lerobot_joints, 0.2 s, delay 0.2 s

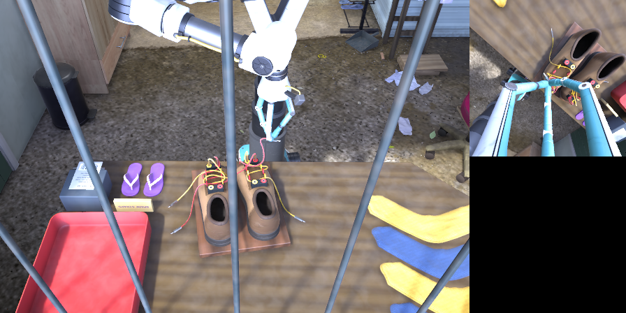R joints 112 39 -112 103 -76 78 -36, 476 -101 1040, 0 1 -100, 10 -99 -1, 0, tips 0 -4 199, 8 4 198, -5 3 199. Torso joints 402. Base. Camera 1298 -304 1835, -69 8 -72, 14 99 -2
{"j1.pos": 112.2, "j2.pos": 38.7, "j3.pos": -111.9, "j4.pos": 103.2, "j5.pos": -75.7, "j6.pos": 78.3, "j7.pos": -36.0, "grip.pos": 0, "thumb_x.pos": 0.0, "thumb_y.pos": -4.2, "thumb_z.pos": 198.7, "index_x.pos": 7.6, "index_y.pos": 4.2, "index_z.pos": 198.4, "middle_x.pos": -4.8, "middle_y.pos": 3.0, "middle_z.pos": 199.0, "t1.pos": 401.6, "forward.pos": 0.0, "left.pos": 0.0, "turn_left.pos": 0.0}

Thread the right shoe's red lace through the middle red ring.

{"j1.pos": 119.6, "j2.pos": 49.7, "j3.pos": -110.4, "j4.pos": 108.1, "j5.pos": -72.3, "j6.pos": 86.5, "j7.pos": -30.9, "grip.pos": 0, "thumb_x.pos": 0.0, "thumb_y.pos": 5.4, "thumb_z.pos": 195.3, "index_x.pos": -4.0, "index_y.pos": -2.3, "index_z.pos": 194.0, "middle_x.pos": 8.2, "middle_y.pos": -4.4, "middle_z.pos": 193.6, "t1.pos": 401.5, "forward.pos": -0.1, "left.pos": 0.1, "turn_left.pos": 0.0}
